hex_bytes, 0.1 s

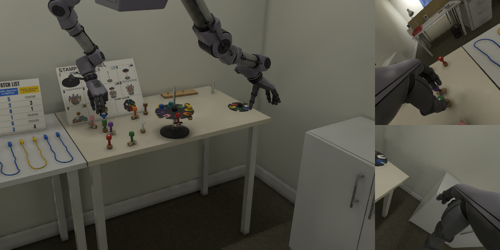R 335 617 1633, 0 100 0, 87 0 50, 96, tips 15 -12 123, 26 105 124, 5 106 125, -16 106 122, -40 102 103. L -424 687 1716, 0 100 0, -64 0 77, 35, tips 15 -22 125, 23 -71 125, 5 -72 126, -11 -40 66, -27 -38 59. Base. Camera 1608, 0 41 91, 100 -1 0

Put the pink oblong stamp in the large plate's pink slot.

800800800800800800000800800800800800800800800800800800800800800800800800800800800800A2280080080080080080080080080080080080080080080080A818800
